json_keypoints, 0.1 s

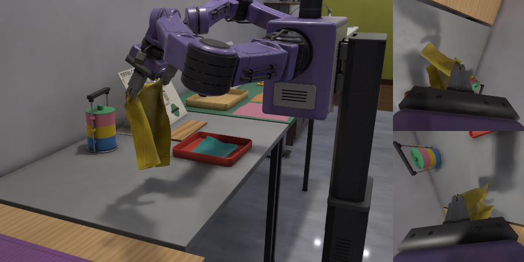R 457 90 324, 50 0 -87, -87 1 -50, 2. L 459 279 324, 50 0 -87, 87 0 50, 2. Base. Camera -155 1262 577, 38 -88 -30, -92 -40 1
{"right": {"points": [397.4, 90.0, 427.7, 466.8, 89.9, 329.2, 447.8, 90.0, 318.2]}, "left": {"points": [398.8, 279.6, 427.7, 468.4, 279.2, 329.3, 449.2, 279.2, 318.3]}, "base": [0.0, 0.0, 0.000]}

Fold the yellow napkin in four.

{"right": {"points": [396.4, 89.9, 428.1, 465.8, 89.8, 329.5, 447.1, 89.9, 318.7]}, "left": {"points": [397.9, 279.7, 428.1, 467.0, 279.5, 329.4, 449.0, 279.4, 319.0]}, "base": [0.2, 0.0, 0.000]}
